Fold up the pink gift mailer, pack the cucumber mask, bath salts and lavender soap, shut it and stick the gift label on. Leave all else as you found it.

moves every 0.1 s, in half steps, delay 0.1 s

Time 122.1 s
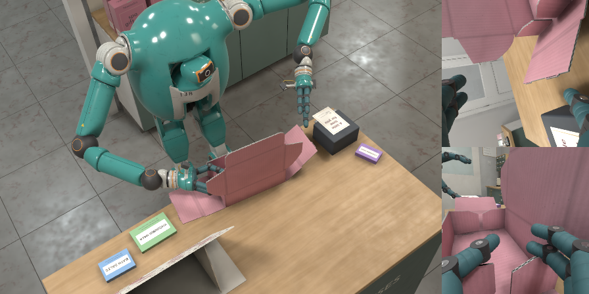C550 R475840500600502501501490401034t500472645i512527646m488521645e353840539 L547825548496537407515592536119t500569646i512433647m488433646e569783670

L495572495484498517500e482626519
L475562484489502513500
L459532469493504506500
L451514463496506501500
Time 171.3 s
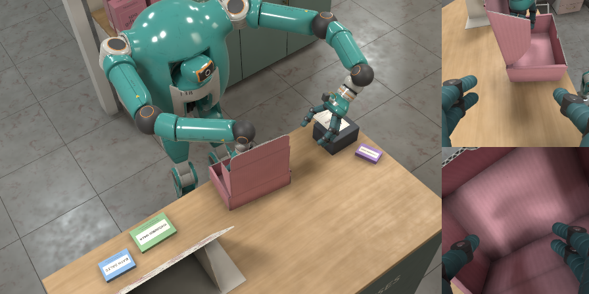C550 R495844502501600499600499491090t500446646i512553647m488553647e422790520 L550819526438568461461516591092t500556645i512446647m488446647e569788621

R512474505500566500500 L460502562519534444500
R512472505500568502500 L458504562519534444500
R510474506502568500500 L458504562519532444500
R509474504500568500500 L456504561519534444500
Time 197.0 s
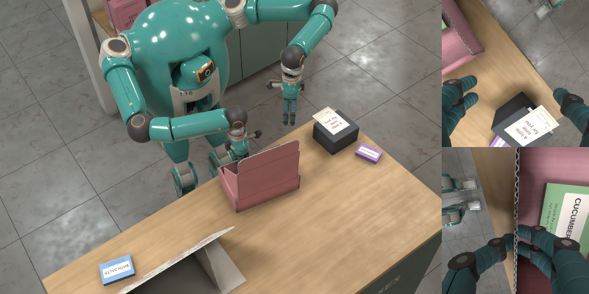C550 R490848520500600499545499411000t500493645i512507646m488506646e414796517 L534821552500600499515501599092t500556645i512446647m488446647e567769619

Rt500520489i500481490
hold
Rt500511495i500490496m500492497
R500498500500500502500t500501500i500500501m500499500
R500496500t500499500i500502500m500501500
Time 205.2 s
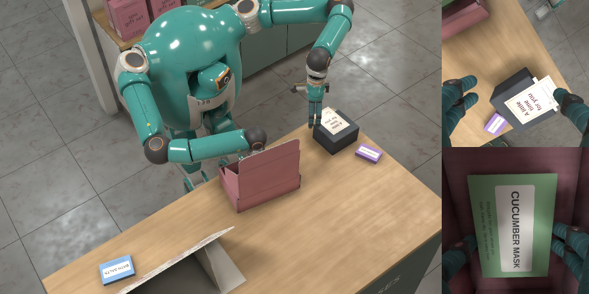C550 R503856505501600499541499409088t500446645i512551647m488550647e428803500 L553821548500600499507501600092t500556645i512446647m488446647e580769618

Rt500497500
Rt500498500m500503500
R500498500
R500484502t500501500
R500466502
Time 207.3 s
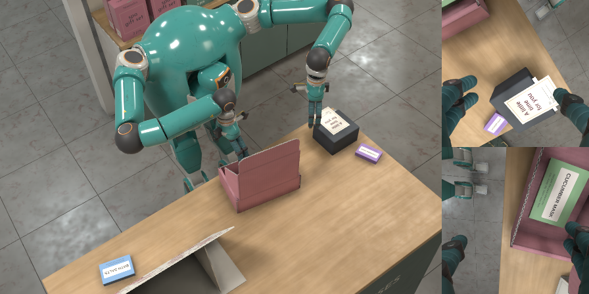C550 R479827518501600498571498430123t500429646i512569648m488569648e408781494 L553821548500600499507501600092t500556645i512446647m488446647e580769618

R381498454500450502500t500497499m500503499
R385502446500452502500
R397504433500458502500
R406508421500464502500
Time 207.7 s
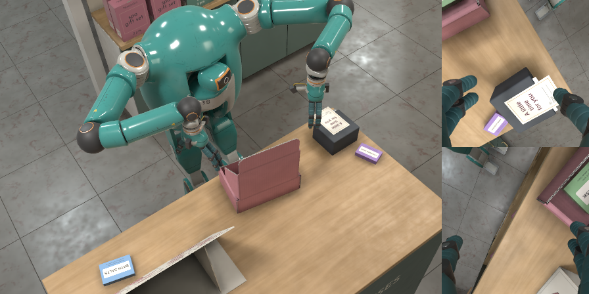C550 R453827509501600499592498461126t500425646i512574647m488574647e379780497 L553821548500600499507501600092t500556645i512446647m488446647e580769618

R415510410500470502500
R420512405500474500500
R422512404500474500500
R422512404498474500500
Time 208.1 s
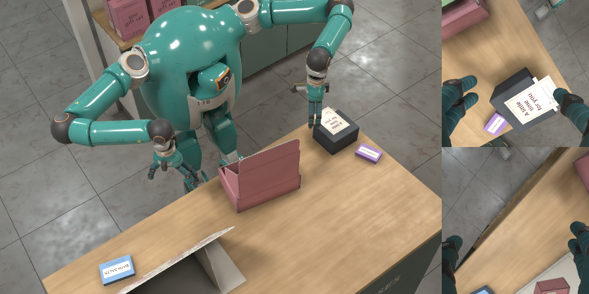C550 R434829489501600500599499484126t500425645i512574647m488574647e360778506 L553821548500600499507501600092t500556645i512446647m488446647e580769618

R422512402498472500500e476490518
R422512404498474500500e485494512
R422512402499474502500e495504503
R422514404500474502500e503508497
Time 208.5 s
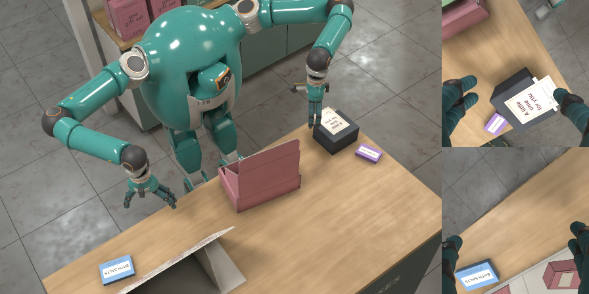C550 R417832468501600500600499503126t500425645i512574647m488574647e354776510 L553821548500600499507501600092t500556645i512446647m488446647e580769618

R424512404500474500500
R424510404498474500500
R425514406498474500500
R430512410498474500500
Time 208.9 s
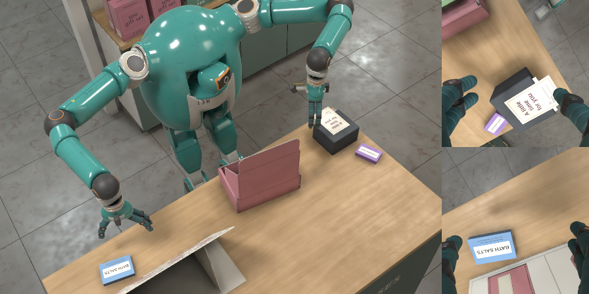C550 R400834447501600500597499522126t500425645i512574647m488574647e357779508 L553821548500600499507501600092t500556645i512446647m488446647e580769618

R459506442498484500500
R489502480
hold
R502500501
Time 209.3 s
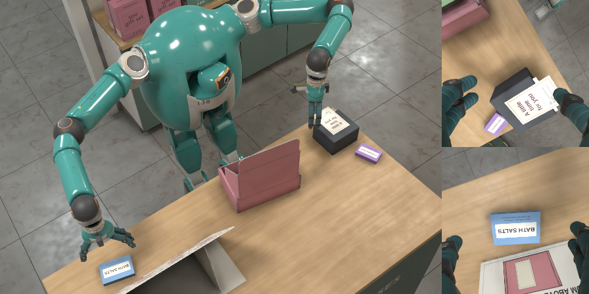C550 R390836434501600500594499534126t500425645i512574647m488574647e363782504 L553821548500600499507501600092t500556645i512446647m488446647e580769618

hold
hold
R506524484500498500500
R510550473
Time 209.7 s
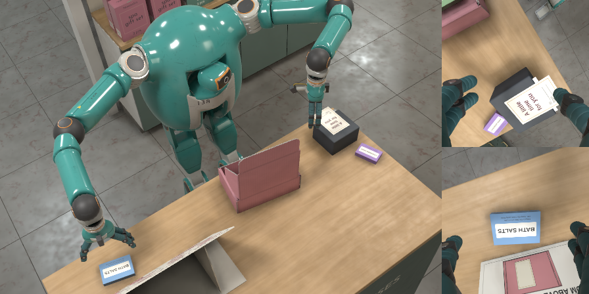C550 R390836434501600499594499534126t500425645i512574647m488574647e363782504 L553821548500600499507501600092t500556645i512446647m488446647e580769618

R510564475
R506560482
R502538491
hold
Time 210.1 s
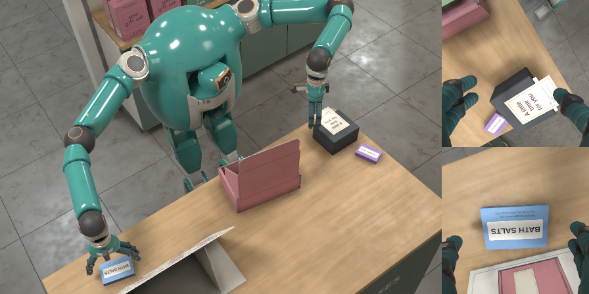C550 R392849429501600500594499534126t500425645i512574647m488574647e369789501 L553821548500600499507501600092t500556645i512446647m488446647e580769618

R500500500
hold
R502504500t500504500i500496500m500496500
R500522500t500505500i500495500m500495500
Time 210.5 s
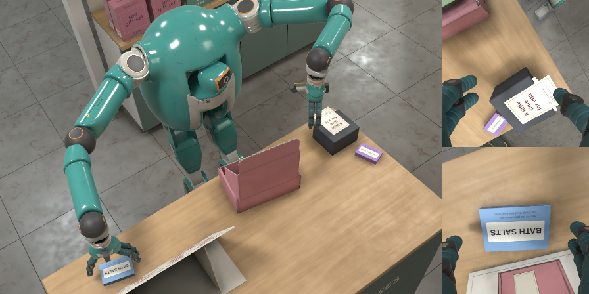C550 R392850429501600500594499534126t500425645i512574647m488574647e370790501 L553821548500600499507501600092t500556645i512446647m488446647e580769618

R500538500t500505500i500495500m500495500
R500536500t500504500i500496500m500495500
R500522500t500504500i500496500m500495500
R500510500i500496500m500496500
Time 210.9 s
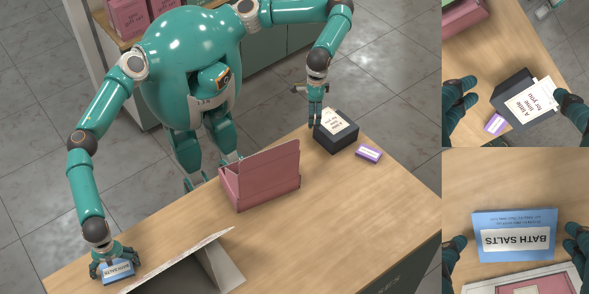C550 R392856429501600500594499534117t500432646i512567647m488566647e370793501 L553821548500600499507501600092t500556645i512446647m488446647e580769618

Rt500503500i500496500m500496500
Rt500503500i500496500m500496500
Rt500503500i500496500m500496500
Rt500503500i500496500m500496500
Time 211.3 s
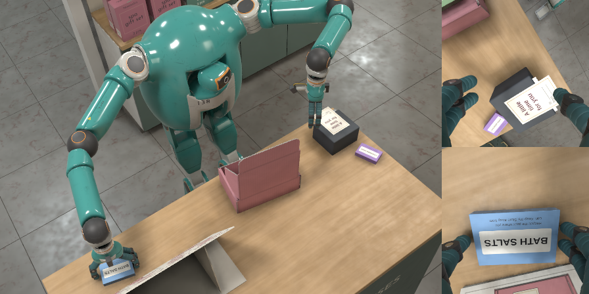C550 R392857429501600500594499534109t500436646i512562647m488561647e371793501 L553821548500600499507501600092t500556645i512446647m488446647e580769618

Rt500503500i500496500m500496500
Rt500503500i500496500m500496500
Rt500503500i500496500m500496500
Rt500503500i500496500m500495500
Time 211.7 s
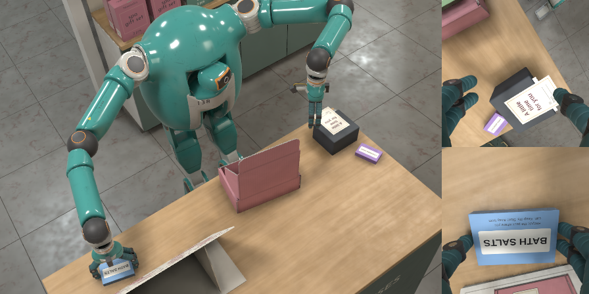C550 R392857429501600500594499534100t500440646i512557647m488557647e371793501 L553821548500600499507501600092t500556645i512446647m488446647e580769618

Rt500502500i500496500m500495500
Rt500501500i500499500m500499500
Rt500505501i500497501m500497501
Rt500510501i500494501m500494501
Rt500511501i500493501m500492501
Rt500511500i500491500m500491500
hold
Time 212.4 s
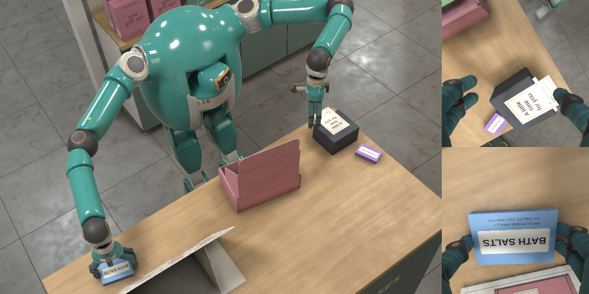C550 R392857429501600500594499534095t500443646i512554647m488554647e370793501 L553821548500600499507501600092t500556645i512446647m488446647e580769618

R500494502m500491500 Lt500498500
R501466504t500511501 Lt500494500i500503500m500503500
R501434510e481462505 Lt500498500i500502500m500502500
R504406524e468448512 Lt500497500i500502500m500502500
R513396542e460446520 Lt500502500i500500499
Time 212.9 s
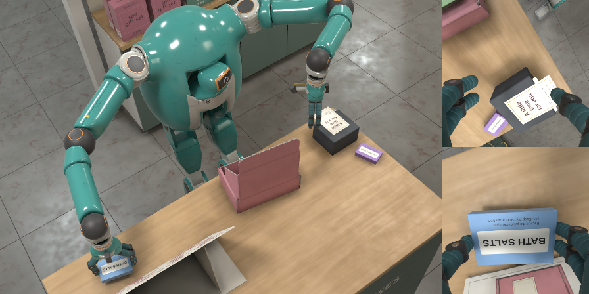C550 R392850429501600499594499534094t500442645i512554647m488553647e368789501 L553821548500600499507501600087t500552645i512448647m488448647e580769618

R536414561e457454525 Lt500501500i500501500
R559444580500498500500
R572474591
R579486593502498500500
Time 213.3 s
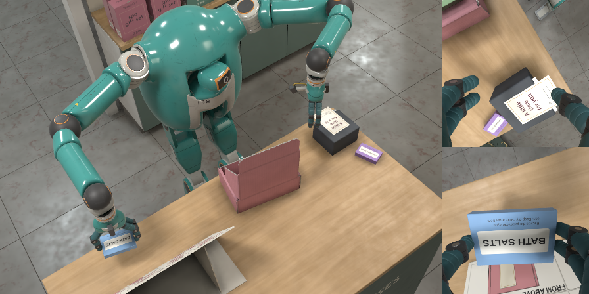C550 R398833440501600499594500535094t500442646i512554647m488553647e359779506 L553821548500600499507501600088t500553645i512448646m488448647e580769618

R582492595502498500500
R581494593502498500500 Li500499500
R583494592
R583494592502498500500e519498487
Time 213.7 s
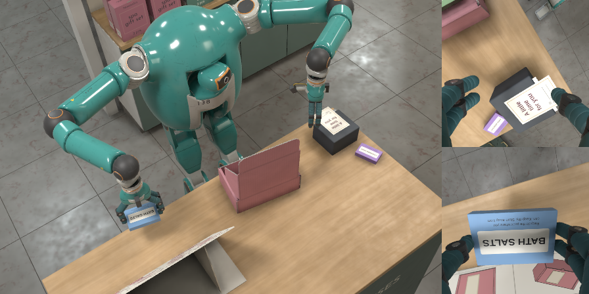C550 R414830461500600499593501536094t500442646i512554647m488553647e356777509 L553821548500600499507501600087t500553645i512449647m488448647e580769618

R583494592
R583494592501498498500
R585492592501498498500
R586494588502498500500 L508498498500502500500
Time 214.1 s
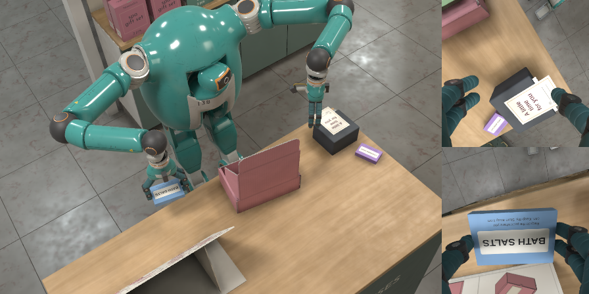C550 R434829484500600499593500538094t500442646i512554647m488553647e362778505 L553821548500600499507501600088t500553645i512448647m488448647e580769618

R594496577 L548492486500518500500
R602498569502498500500 L592486473500532500500
R609500557e612512472 L611494468500538500500
R614502550500498500500e621508480 L611512468500540500500
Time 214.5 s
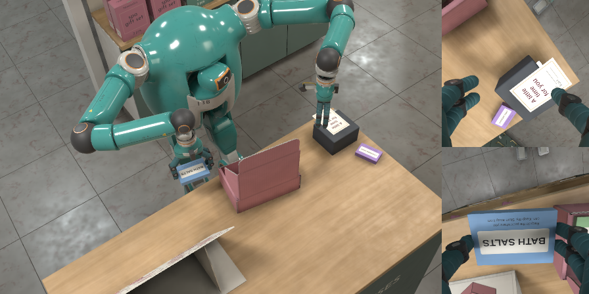C550 R452828500500600499592500539094t500442646i512554647m488553647e381782497 L560819546500600499516501599088t500553645i512448647m488448647e580770618

R614504543e623508490 L606538469500538500500
R615508539e621510498 L596562472500536500500
R619506524500498498500e618506509 L592572473500534498500
R614508510e607504516 L583572477500530498500
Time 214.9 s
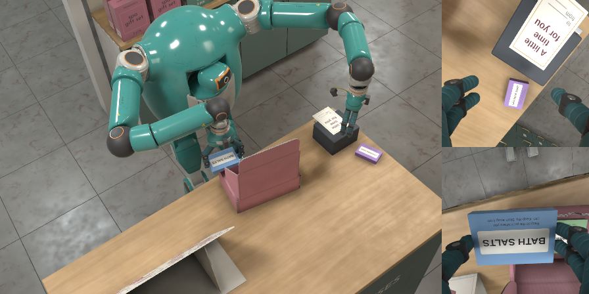C550 R476829511500600499592501540094t500442646i512554647m488553647e408784494 L584824539499600500543501590088t500553645i512448647m488448647e579775612

R569506503 L550546485498518499500
R522502498 L517518496
L500498498499502496500
R496500499
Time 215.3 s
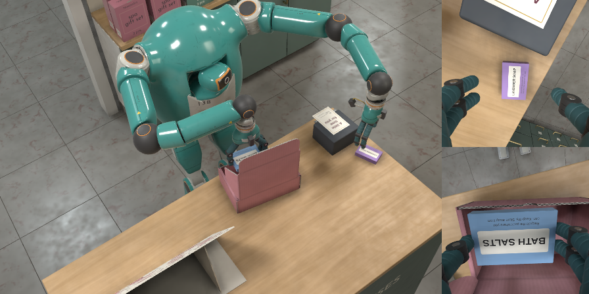C550 R496830513500600499591500541094t500442646i512554647m488553647e423785497 L598836535499600499558501582088t500553645i512448647m488448647e578780607

hold
R505502497
R526508481
R546520468
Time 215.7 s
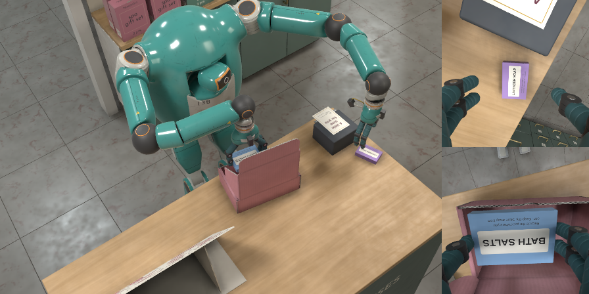C550 R496830513501600499591500541094t500442646i512554647m488553647e423785497 L598836535500600500558500581088t500553645i512448647m488448647e578780607

R546540470
R535554475500502500500 L503504497
R517564485 L510524491
R505564495 L519548485500502500500
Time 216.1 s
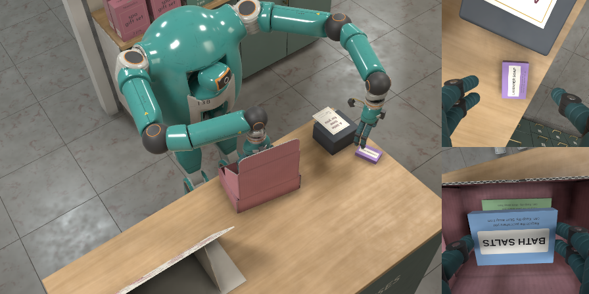C550 R505838506500600499592500540094t500442646i512554647m488553647e430789499 L598837535500600500558500581088t500553645i512448647m488448647e578780607

R500552500 L517564485
R500534500 L512562491
R500524500 L505536497
R498524500 L502512500
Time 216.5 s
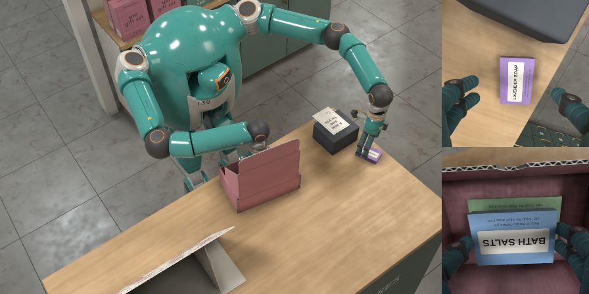C550 R505849506500600499592500540094t500442646i512554647m488553647e430795500 L601849532500600500559500581088t500553645i512448647m488448647e576787603

R498514500
hold
hold
Rt500509501i500495500m500494500 L502522500t500496500i500504500m500504500
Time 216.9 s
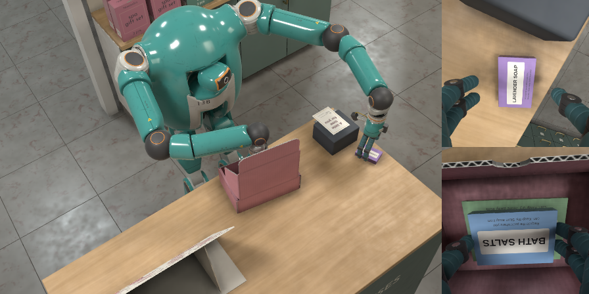C550 R505852506501600499592500540094t500442646i512554647m488553647e430797500 L602850532500600500559500581088t500553645i512448647m488448647e576787602

R500498500t500503500i500498500m500498500 L502542500t500495500i500505500m500505500
R502498500t500499500i500501500m500501500 L502540501i500505500m500505500
R502496500t500498500i500502500m500502500 L502522500i500505500m500505500
Rt500497500i500503500m500503500 L500510500t500498500i500505500m500505500
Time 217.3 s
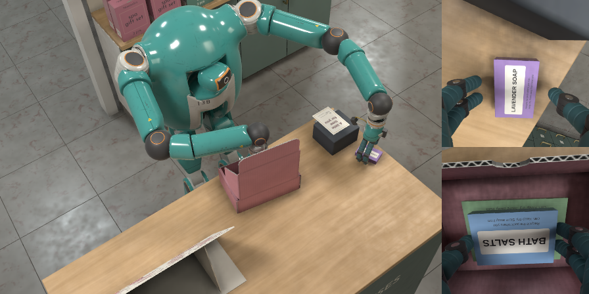C550 R505852506500600499592500540096t500442645i512555647m488554646e430797500 L602856532500600500559500581081t500549645i512451647m488452647e575791602

R498494500t500496500i500504500m500504500 Lt500498500i500505500m500505500
R500474500t500494500i500507500m500508500 Lt500497500i500505500m500505500
R500448500500498500500t500496500i500506500 Lt500497500i500505500m500505500
R497420505e499452496 Lt500496500i500505500m500505500
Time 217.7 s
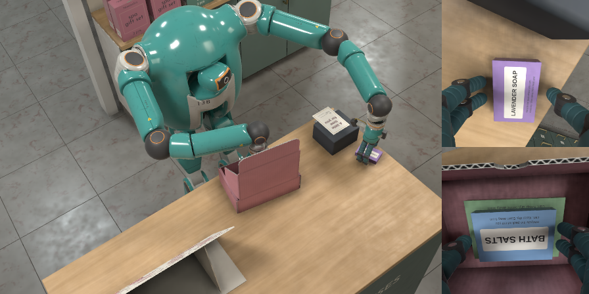C550 R505850506501600499592500540106t500436645i512560647m488560647e430795500 L602858532500600500559500581072t500547645i512458647m488458647e575792602

R490404517i500502500e497444497 Lt500495500i500505500m500505500
R471412542e484454494 Lt500495500i500505500m500505500
R452436570e471470491 Lt500495500i500505500m500505500
R439450584e464458488 Lt500495500i500505500m500505500
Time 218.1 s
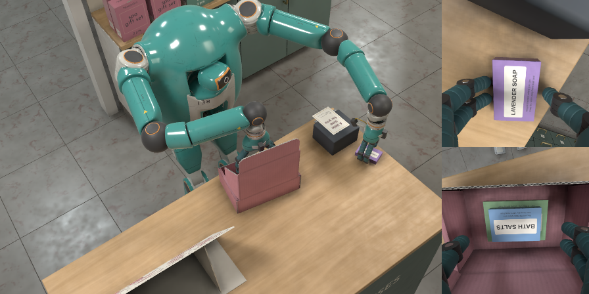C550 R502831510501600499591500541112t500434645i512564647m488564647e428785499 L602858532500600500559500581061t500541645i512463647m488464647e575791601

R440458581e469454491 Lt500495500i500505500m500505500
R462478553t500501500e483474496 Lt500495500i500505500m500505500
Lt500495500i500505500m500505500
Lt500499500i500501500m500501500
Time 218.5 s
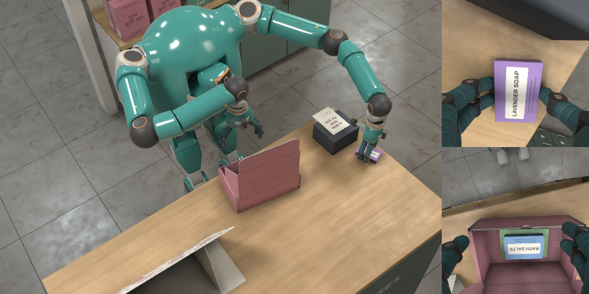C550 R491823526501600498591500541112t500434645i512564647m488564647e422778497 L602858532500600500559500581050t500536645i512469647m488469647e575792601

Lt500496499i500503499m500503499
Lt500492499i500505499m500506499
Lt500489498i500508498m500508498
hold
Lt500489498i500509498m500509498
Li500508499
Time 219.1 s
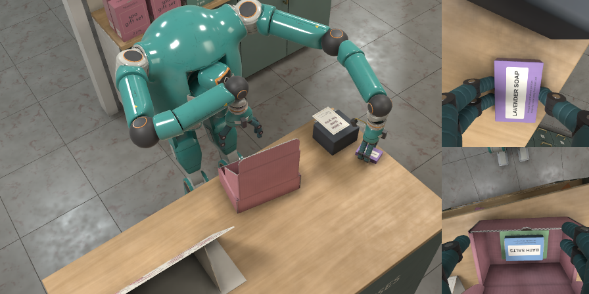C550 R491823526500600499591500541112t500435645i512564647m488564647e422778497 L602858532500600500559500581047t500535645i512470646m488470646e575792602

hold
L500498500
hold
hold
hold
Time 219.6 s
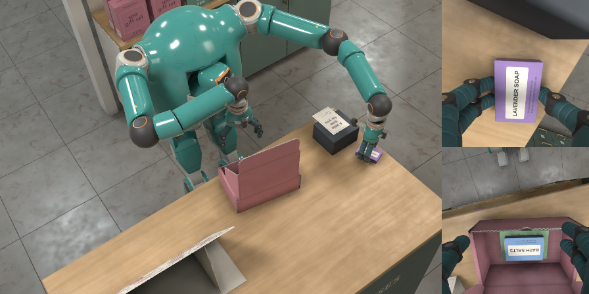C550 R491823526500600499591500540112t500435645i512564647m488564647e422778497 L602858532500600500559500581047t500534645i512470647m488470646e575791601

R466496486514522490500t500508500i500492500m500491500 L498468500e503476503
R431494470529542482500t500512500i500488500m500488500 L498432499
R416494461534550479500t500511500i500489500m500488500 L491402496
R416496461534550479500t500507500i500489500m500490500 L483392496
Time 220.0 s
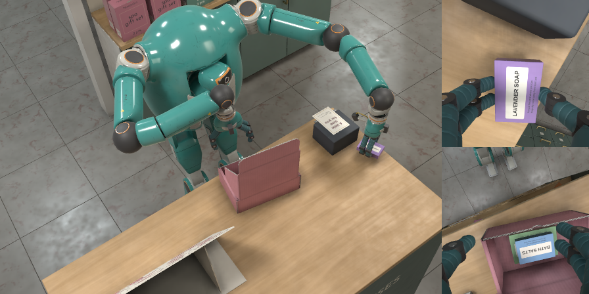C550 R482822522510599512597488521094t500444645i512555647m488555647e409780494 L602848532500600499559500581047t500534645i512470647m488470646e576787602

R419494465534550479500t500504500i500495500m500495500 L465396507500504500500
R421496466534550481500t500504500i500495500m500496500 L438414518500508502500
R419496465534550481500t500496500i500499500 L412446526500514502500e515466544
R423496464534550479500t500501501i500494500m500494500 L394476531500518500500e513478544
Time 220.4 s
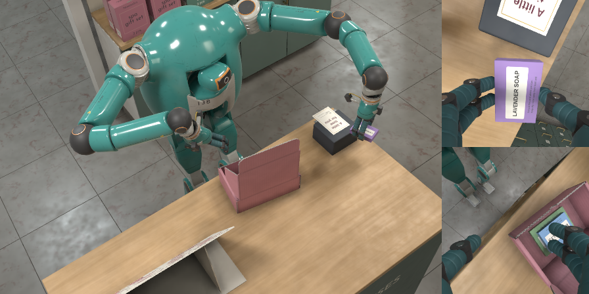C550 R465821515533590529594472478081t500449645i512548647m488548647e376784498 L592827534500600499562501578047t500534645i512470647m488470646e577777606

R436496458532550480500t500504500i500499500m500499500 L386494537500518500500e512490538
R450496451532550480500i500497500m500497500 L385496535500518502500e507492529
R471500441534548481500i500501500m500502500 L386504529502520501500e502496508
R487498431534550479500 L381502518500520502500e498498490
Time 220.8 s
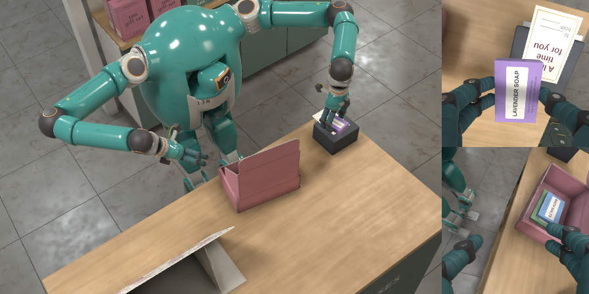C550 R452820505558575532573470438076t500452646i512545647m488545647e350780513 L567826541501600499573500569047t500534645i512470647m488470646e580774615

R503500423534550479500 L381502501500520502500e490500468
R517500419532550480500 L383504486500520502500e482502445
R522500416532550480500 L385504471500522502500e472502429
R524502416534550479500 L387508460500520502500
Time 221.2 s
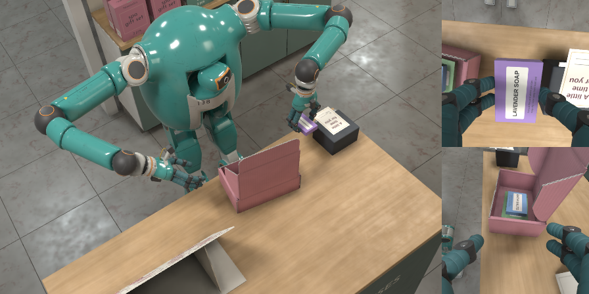C550 R455819488580556523539481410076t500452645i512546647m488546647e346781516 L541826541500600499582500557047t500534645i512470647m488470646e578773609

R525498417532550480500 L391504451500520502500
R522500424530546480500e507540494 L394508446500520502500
R513500453519530487500e503532497 L401510436500516500500
R504500484 L414510431500514500500
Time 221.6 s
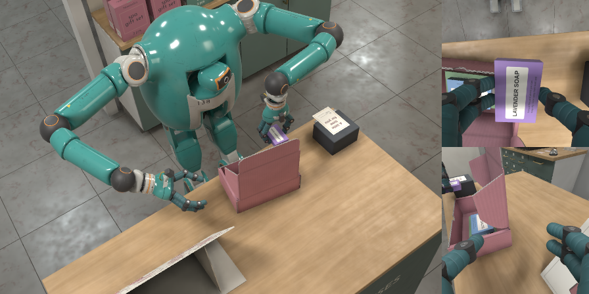C550 R460818470592540505505501400076t500452645i512546647m488546647e348788514 L517828530500600500590501544047t500534645i512470647m488470646e567775589

L449508455
L486500485
L502500500498500500500
L502500501
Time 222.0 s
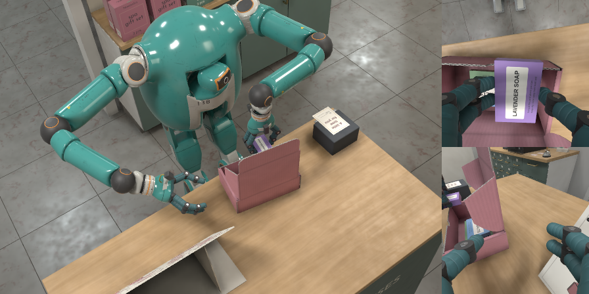C550 R460818470592539504503502400076t500452645i512546647m488546647e348790514 L508829522500600500592500539047t500534645i512470647m488470646e557776578

hold
hold
hold
hold
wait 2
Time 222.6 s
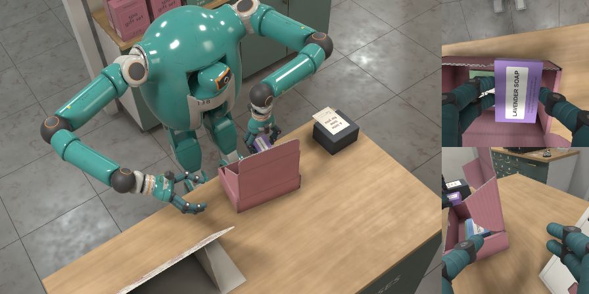C550 R460818470592539504503502400076t500452645i512546647m488546647e348790514 L508829522500600500592501539047t500534645i512470647m488470646e558776578

L494506467
L488514435
R498502499 L483520426
L485528432
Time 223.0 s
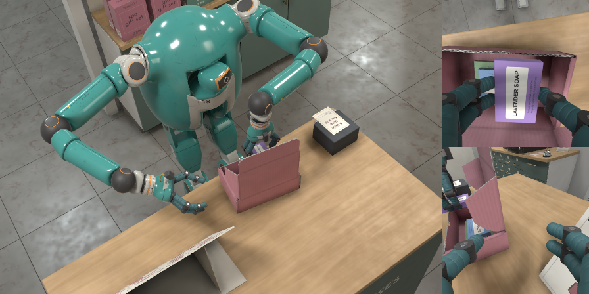C550 R460818470592539504503502400076t500452645i512546647m488546647e348790514 L507831513499600500592501539047t500534645i512470647m488470646e553777574

L491548455
L497564480e487528489
L501556496e500524498
L500538500e500518502
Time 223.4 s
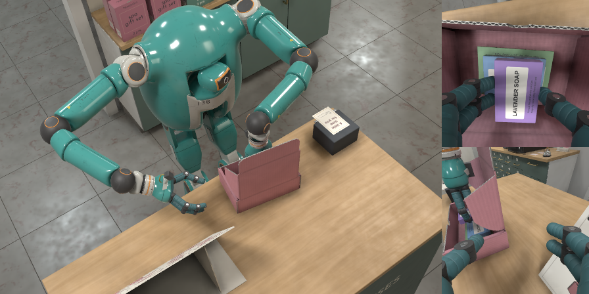C550 R460819470592539504503502400076t500452645i512546647m488546647e348790514 L505842505500600500592500539047t500534645i512470647m488470646e545782568

L498528500
L498526500
L500518502
hold
